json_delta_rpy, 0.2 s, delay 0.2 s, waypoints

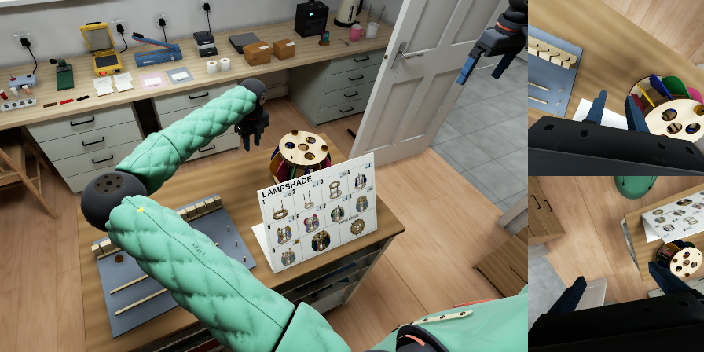R 629 -393 535, 0 0 -100, 0 100 0, 110. L 850 188 231, 0 0 -100, 37 -93 0, 33. Base. Camera 107 410 970, 61 -22 -76, -31 -95 3

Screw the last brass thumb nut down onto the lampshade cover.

{"right": {"position": {"x": 0.0, "y": 0.5, "z": 0.8}, "rotation": {"roll": -0.1, "pitch": 0.0, "yaw": 0.0}}, "left": {"position": {"x": -37.0, "y": 105.7, "z": 0.8}, "rotation": {"roll": 0.2, "pitch": 0.5, "yaw": 33.4}, "grip": 0.33}, "base": {"forward": -0.1, "left": 0.1, "turn_left": 0.0}}
